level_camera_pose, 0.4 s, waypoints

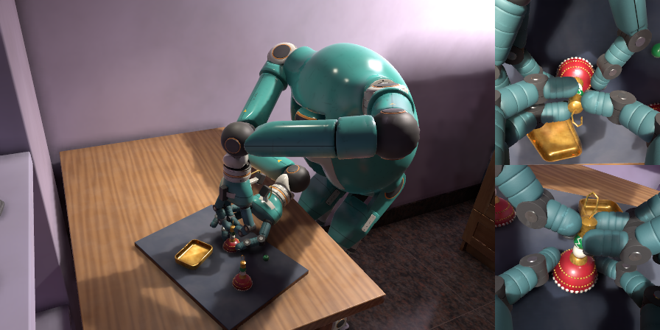R -10 628 757, -67 33 -66, -74 -22 64, 46, tips 0 -24 145, 12 57 147, -12 23 147. L -8 603 758, -1 100 -1, 63 0 -77, 4, tips 0 11 129, 12 -7 130, -12 -11 131. Base. Camera 663, 2 49 87, 100 -4 0
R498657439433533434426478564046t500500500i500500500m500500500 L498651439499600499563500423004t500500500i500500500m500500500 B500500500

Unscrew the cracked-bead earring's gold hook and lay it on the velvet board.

R497657439433533434426478564031t500507498m500495499 L498651440499600499583500444000t500498499i500501500m500504499
